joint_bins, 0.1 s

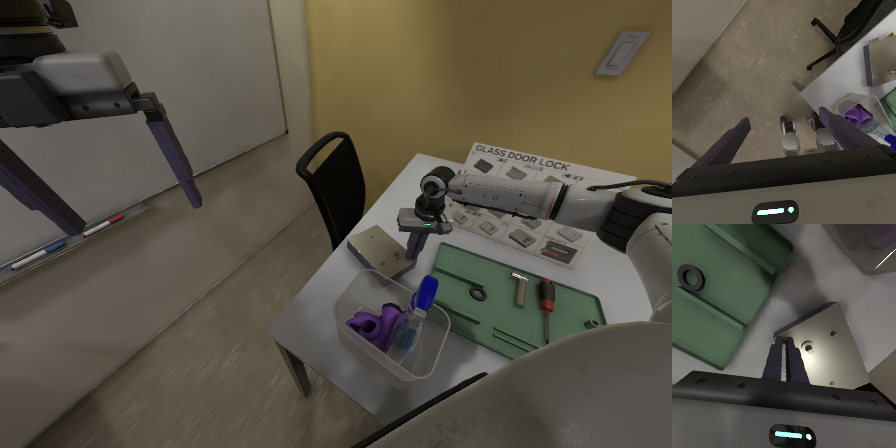R joints 66 66 -82 88 -99 76 -129, 460 -416 59, 0 1 -100, 46 89 1, 7. L joints 128 25 -105 83 -57 97 -125, 465 121 407, 0 0 -100, 0 -100 0, 128. Torso joints 373. Base. Head -23 43. Camera 146 -32 597, 67 -29 -68, -39 -92 0

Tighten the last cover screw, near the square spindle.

126 128 130 128 127 128 168 0 128 128 128 128 128 128 128 255 128 128 128 128 128 128
